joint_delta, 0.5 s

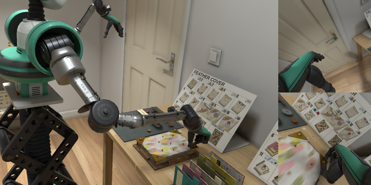R joints 15 48 1 71 62 -56 -27, 507 -511 34, -1 0 -100, 99 14 -1, 2, tips 17 35 106, 18 57 108, 7 45 62, -10 43 56, -22 42 51. L joints 59 30 -14 103 36 -112 20, 537 259 382, 0 0 -100, -100 0 0, 96, tips 15 12 123, 21 -106 124, 4 -106 125, -13 -107 122, -28 -104 102. Torso joints 320. Base. Camera -260 -1100 651, 56 74 -38, 81 -58 7

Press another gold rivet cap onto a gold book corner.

R499500500500500500500504t500497500i500502500m500499501r500500500l501499501 B500500500
